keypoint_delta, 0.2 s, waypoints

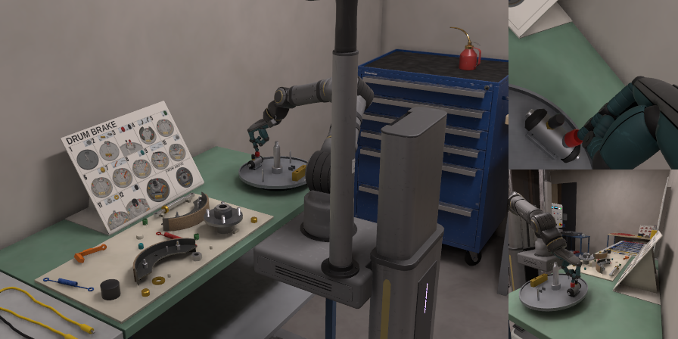R -13 736 1951, -1 100 0, -85 -1 53, 0, tips 18 37 68, 14 40 105, 5 36 63. Base. Camera 1689, -1 38 92, 100 3 0

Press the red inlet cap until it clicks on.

R499486500500499500500500500t500501501i499502501m500500501 B500500500
